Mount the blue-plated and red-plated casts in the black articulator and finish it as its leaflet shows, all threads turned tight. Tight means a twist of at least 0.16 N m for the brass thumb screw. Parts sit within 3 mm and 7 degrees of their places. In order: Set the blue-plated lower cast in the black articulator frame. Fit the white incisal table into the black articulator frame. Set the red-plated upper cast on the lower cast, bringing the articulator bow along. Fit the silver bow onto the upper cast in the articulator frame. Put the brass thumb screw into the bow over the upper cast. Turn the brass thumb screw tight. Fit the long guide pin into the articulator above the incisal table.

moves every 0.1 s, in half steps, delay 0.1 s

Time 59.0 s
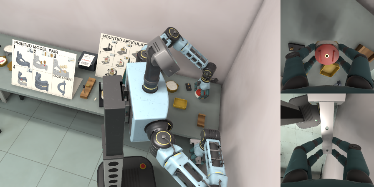C549 R595797403501600500600499496019t519482630i519518631m481518631r481483631e580728329 L622821531500600500525499403053t519534630i519464631m481465631r481533631e557732558

L492380446499452502500
L490376433499444502500
L490374426499436502500e517454487
L489372424500434500500
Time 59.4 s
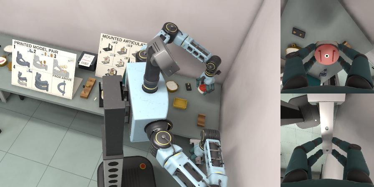C549 R595797403501600500600499496019t519482630i519518631m481518631r481482631e581728329 L621797522501600500551499414053t519534630i519464631m481465631r481533631e555726560

L489372424499432502500
L488372421497432501500
L488372421497432501500
L487374423499432502500
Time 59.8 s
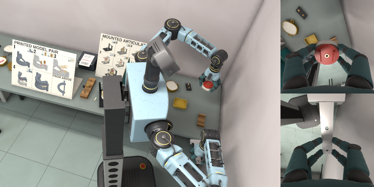C549 R595797403501600500600499496019t519482630i519518631m481518631r481482631e581728329 L619774508501600500581499442053t519534630i519464631m481465631r481533631e558717557

L488380426499436502500e532442458
L490394433499444502500e525440458
L492410444500452500500e522450461
L493434461500464500500
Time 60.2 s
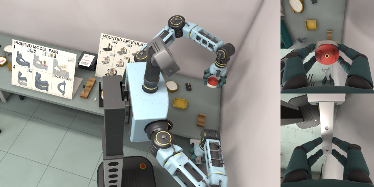C549 R595797403501600500600499496019t519482630i519518631m481518631r481482631e581728329 L617753495501600500597499478053t519534630i519464631m481465631r481533631e563707550

L494456475500476500500
L496478488
hold
hold
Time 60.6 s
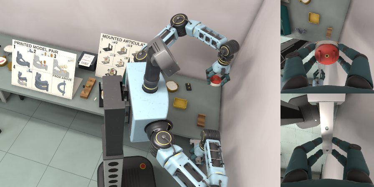C549 R595797403501600500600499496019t519482630i519518631m481518631r481482631e581728329 L616744489501600500600499495053t519534630i519464631m481465631r481533631e565702546

hold
hold
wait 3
B497499500
B489495501
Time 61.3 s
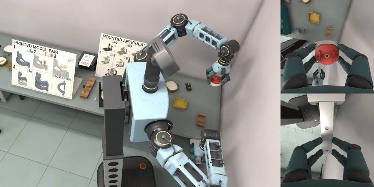C549 R595797403501600500600499496019t519482630i519518631m481518631r481482631e581728329 L617744489501600500600499495053t519534630i519464631m481465631r481533631e565702546

L494498500 B479490502
B468485503
B458481504
B451478504
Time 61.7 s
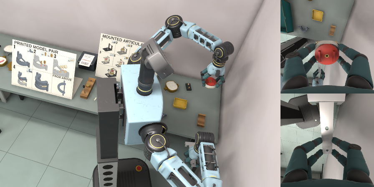C549 R586797398501600500600499497019t519482630i519518631m481518631r481482631e573728324 L607744485500600500600500496053t519534630i519464631m481465631r481533631e557702541

B446476505
B443474505
B443474505
B445475505
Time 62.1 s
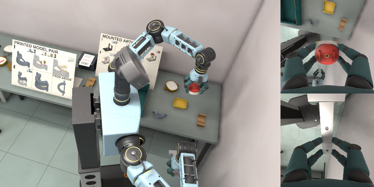C549 R564797384501600500600499498019t519482630i519518631m481518631r481482631e553728312 L583744471501600500600499497053t519534630i519464631m481465631r481533631e534702528

B448476505
B454479504
B462483503
B471487503
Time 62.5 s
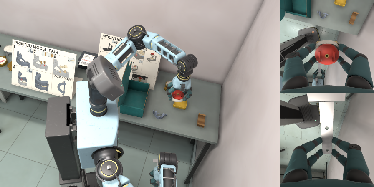C549 R544797371501600500600499500019t519482630i519518631m481518631r481482631e534728299 L562744458501600500600499499053t519534630i519464631m481465631r481533631e512702515

B482492502
B492497501
B497503500
L502500505 B495510501
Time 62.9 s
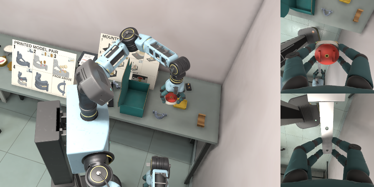C549 R538797368501600500600499500019t519482630i519518631m481518631r481482631e527728294 L555744455501600500600499499053t519534630i519464631m481465631r481533631e503702510

B489517502
B484523504
Li501534490m501534490r501468490 B480529505
Lt499480496i501534490m501534490r501468490 B476535506
